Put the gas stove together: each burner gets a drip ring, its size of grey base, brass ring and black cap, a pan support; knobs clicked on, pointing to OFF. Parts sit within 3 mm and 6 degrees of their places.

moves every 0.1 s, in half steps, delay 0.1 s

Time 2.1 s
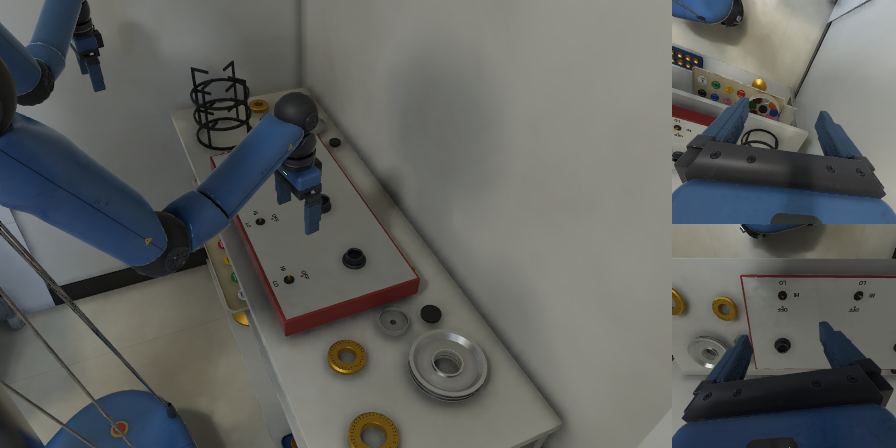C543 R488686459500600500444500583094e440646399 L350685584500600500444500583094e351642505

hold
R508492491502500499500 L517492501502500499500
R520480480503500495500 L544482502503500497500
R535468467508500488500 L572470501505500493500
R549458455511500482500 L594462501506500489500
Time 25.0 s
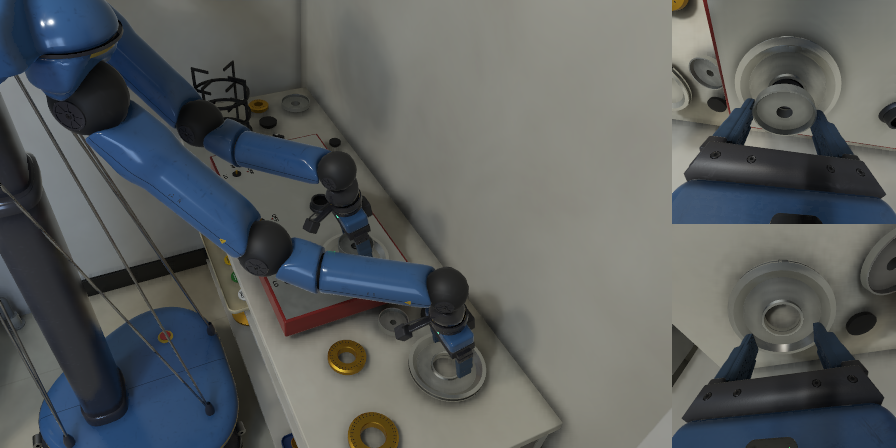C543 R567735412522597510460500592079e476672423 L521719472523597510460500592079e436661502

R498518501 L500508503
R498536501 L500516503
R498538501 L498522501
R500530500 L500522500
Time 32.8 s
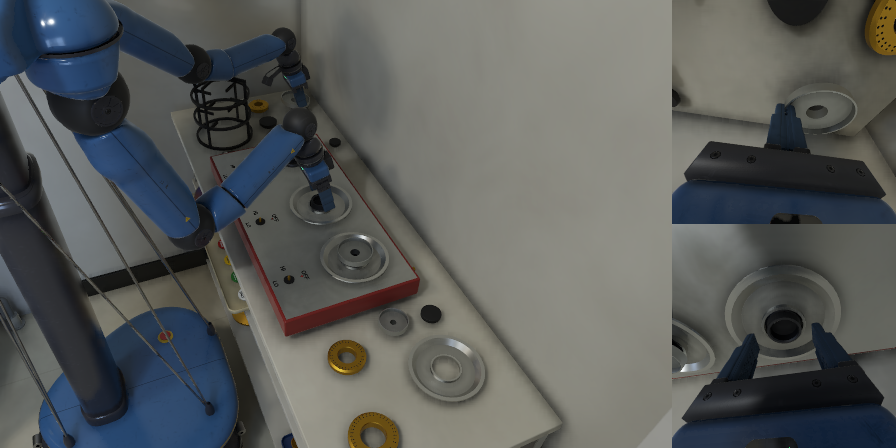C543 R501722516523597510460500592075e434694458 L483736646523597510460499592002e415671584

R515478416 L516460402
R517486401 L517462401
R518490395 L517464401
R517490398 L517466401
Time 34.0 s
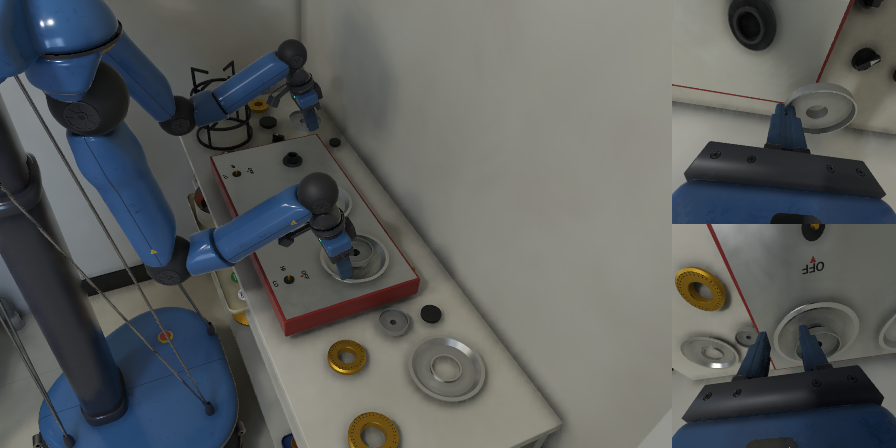C543 R513719448523597511460499592042e428698437 L494715578523597511460499592002e410689549

R519516396 L516488396
R519514396 L516490396
R517514398 L517494398
R519514396 L517492398
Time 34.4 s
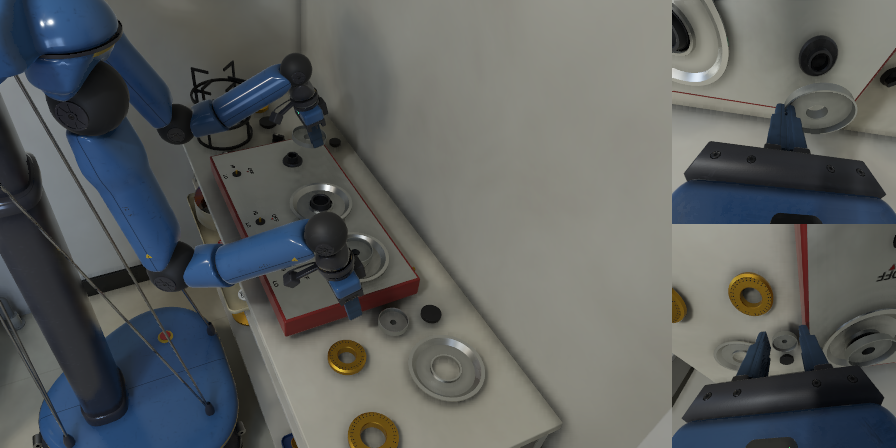C543 R516722428523597511460499592042e430697434 L497713557522597511460499592002e411689542

R519514396 L516494396
R517514398 L516494396
R517514398 L517494398
R519514399 L517492398
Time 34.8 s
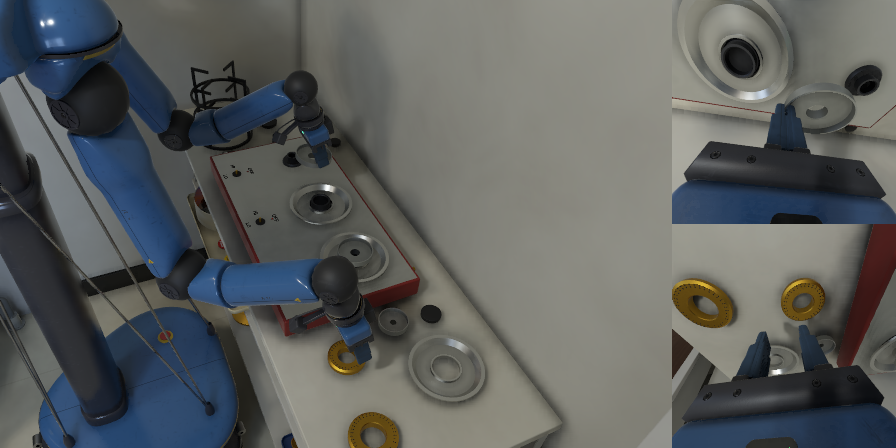C543 R520725405523597511460499592042e436696428 L501712534522597511460499592002e414688534

R517516401 L516496396
R517518406 L517500401
R512528437 L513516423
R505536469 L507528449
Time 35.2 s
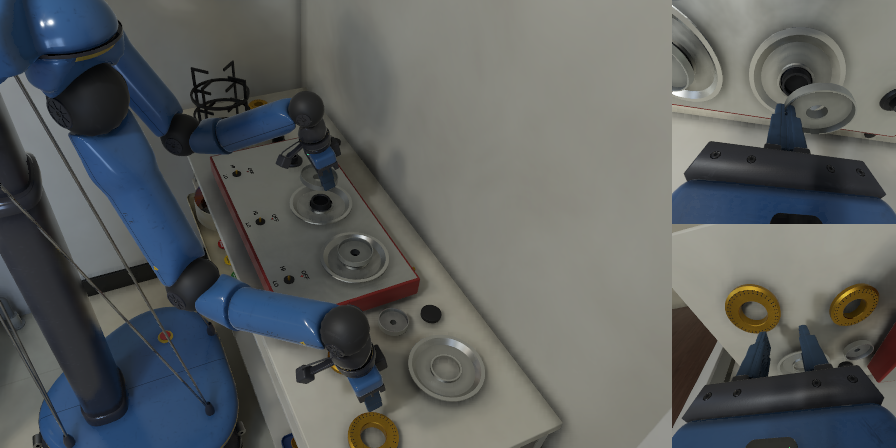C543 R524729384523597511460499592042e443692419 L505712512522597511460499592002e418684525

R501530492 L503526476
R500516500 L502514493
hold
hold
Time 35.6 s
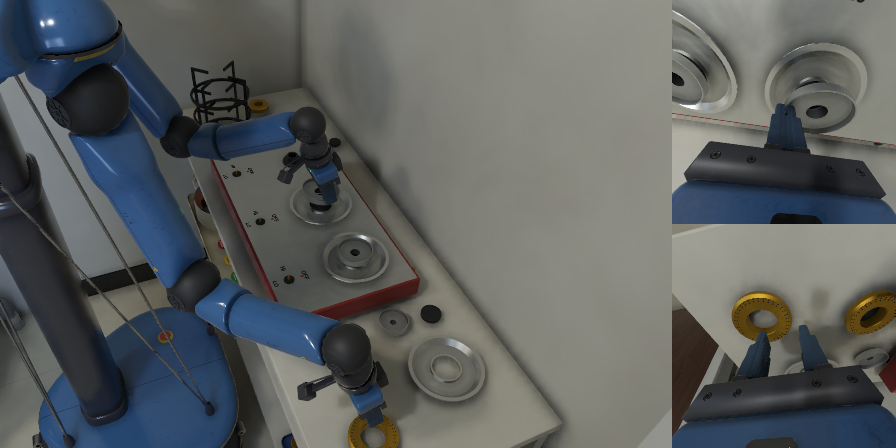C543 R524735382523597510460500592042e444691417 L505717507522597510460499592002e419684522

L499500498
hold
R500504500
R498522501 L503502503
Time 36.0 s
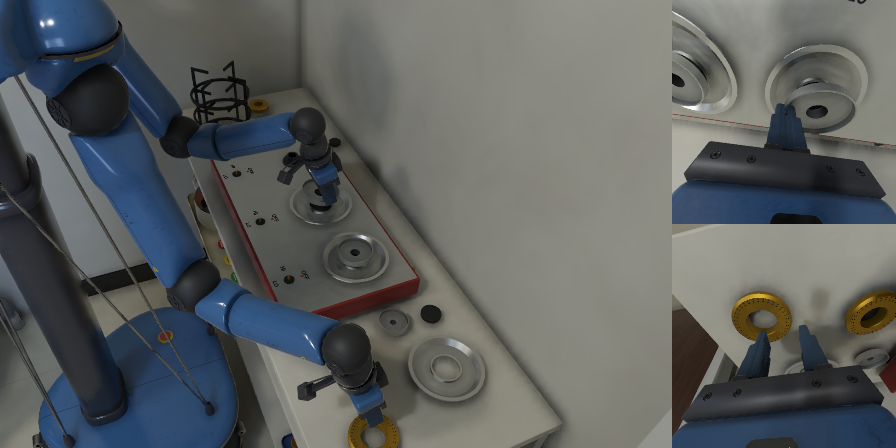C543 R524735382523597510460500592042e444691417 L505717507522597510460499592002e418684522

R497540503 L507506505
R498544501 L505508503
R500536500 L500508500
R499520498 L497510500
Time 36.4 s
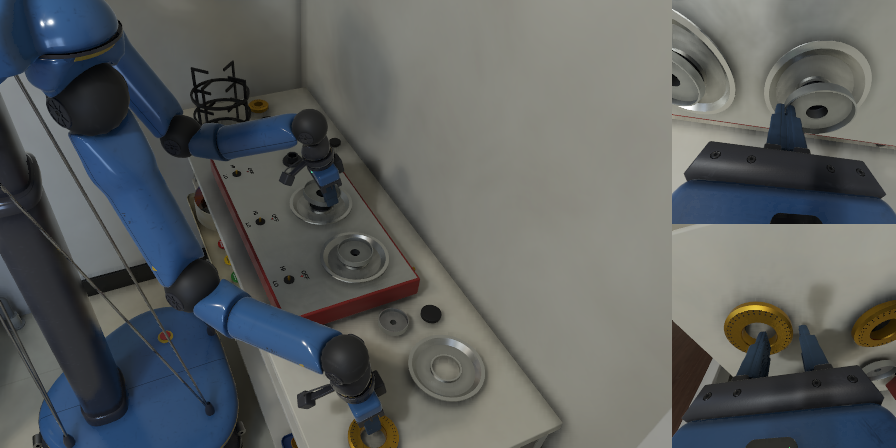C543 R524743382523597510460500592042e443692418 L506719508522597510460499592002e419684522

L497510500
L497512500
L497514500
L500512500
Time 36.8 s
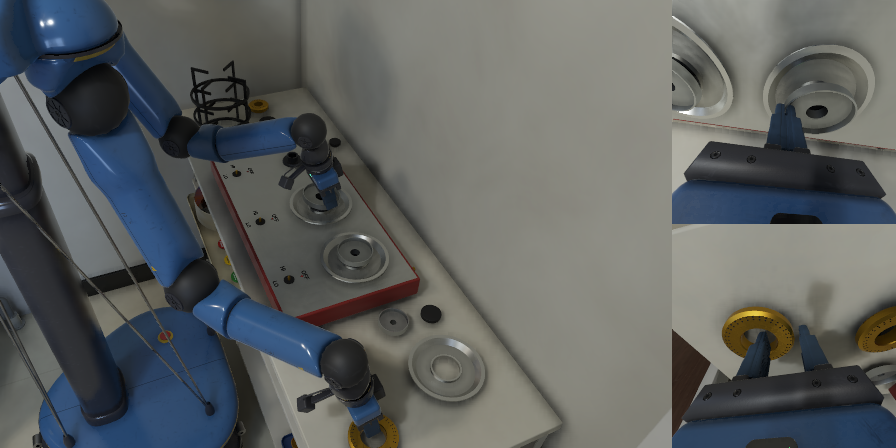C543 R524745382523597510460500592042e443692418 L506721508523597510460500592002e418684522

L500506500
hold
R501500502
hold
hold
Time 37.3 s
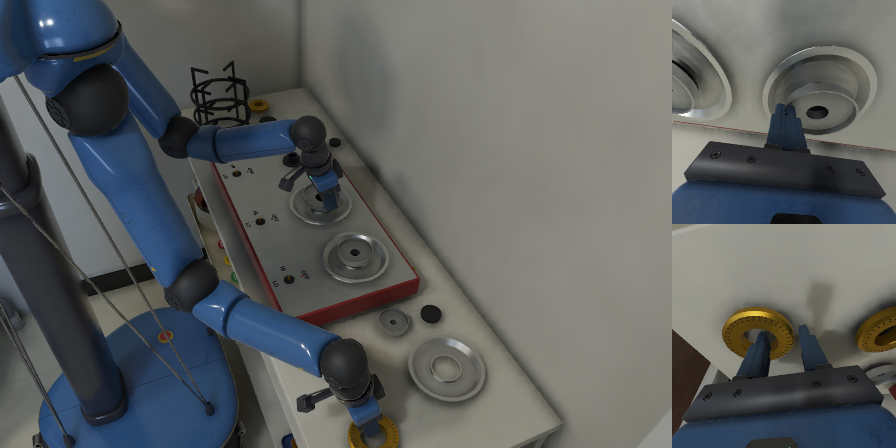C543 R524745382523597510460500592042e443692418 L506722507523597511460499592002e418684522

hold
hold
L500500500500500500500
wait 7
R500500500500500500460 L500500500500500500513
R500500500500500500460
R500500500500500500460
hold
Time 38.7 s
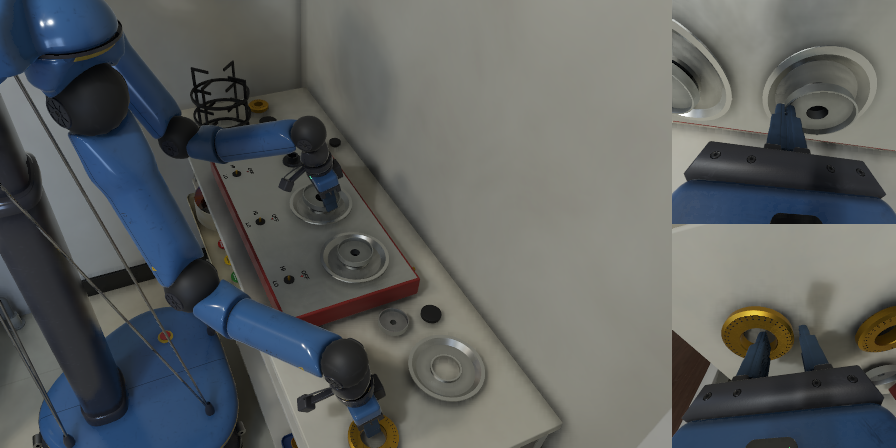C543 R524745382523597510460500592041e443692418 L506722507523597511460499592002e418684522

hold
R500498500500500500472
R500494503 L498494501
R497474515 L497478505497500500500
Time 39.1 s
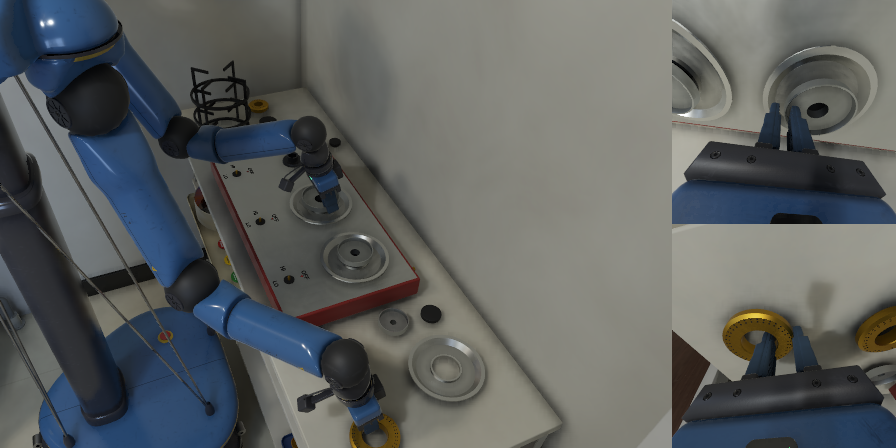C543 R524745382523597510460500592027e443692418 L506722507523597511460499592015e418684522

R493454532 L494468518497502500540
R487448561 L489474552500510500540
R482452587 L483486581500520500540
R481456598 L479492598500526500526
